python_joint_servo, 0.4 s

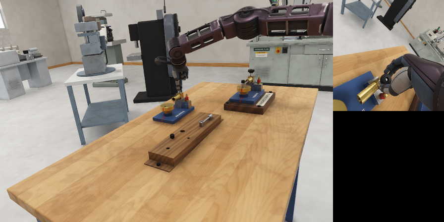R joints 98 33 -131 40 85 -76 101, 610 -435 115, 0 -1 -100, -1 -100 1, 25, tips 12 19 104, 20 57 105, 5 57 106, -8 34 48, -18 34 43. Torso joints 678. Camera 504 569 379, 16 -92 -35, -99 -13 -10
arm.servo_j([1.707, 0.572, -2.290, 0.706, 1.481, -1.328, 1.769])
arm.gripper.move(0.025)
arm.move_thumb(0.012, 0.019, 0.104)
arm.move_index(0.020, 0.057, 0.105)
arm.move_middle(0.005, 0.057, 0.106)
arm.move_ring(-0.008, 0.034, 0.048)
arm.move_little(-0.018, 0.034, 0.043)
torso.move(0.678)

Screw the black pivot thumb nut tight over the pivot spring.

arm.servo_j([1.774, 0.905, -2.126, 1.171, 1.194, -0.979, 1.281])
arm.gripper.move(0.030)
arm.move_thumb(0.012, 0.018, 0.104)
arm.move_index(0.020, 0.060, 0.105)
arm.move_middle(0.005, 0.062, 0.106)
arm.move_ring(-0.008, 0.034, 0.050)
arm.move_little(-0.017, 0.033, 0.045)
torso.move(0.677)
